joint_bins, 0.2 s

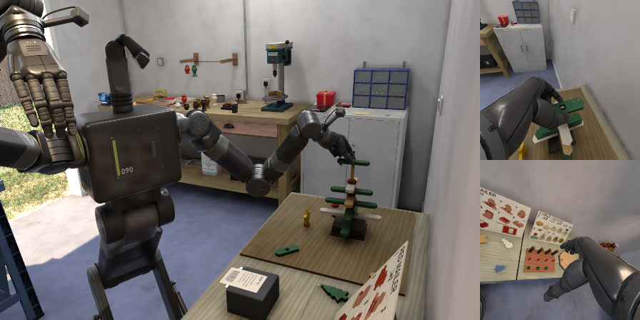R joints 123 45 -66 86 -95 111 -141, 439 -262 603, 0 0 -100, 100 0 0, 96, tips 15 -12 123, 21 106 124, 4 106 125, -13 107 122, -28 104 102. L joints 18 38 35 110 -13 -106 85, 341 669 290, 53 31 -79, 50 -86 0, 14, tips 16 -26 124, 15 -64 125, 7 -45 63, -10 -43 57, -22 -41 51. Torso joints 355. Base. Camera 1117 -381 739, -77 55 -33, 60 80 -4

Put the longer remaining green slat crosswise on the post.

128 128 128 128 128 128 128 255 128 128 128 128 128 128 128 128 128 128 128 128 128 128 128 126 126 129 128 127 130 129 0 128 128 128 128 128 128 128 128 128 128 128 128 128 128 128 128 128 128 128
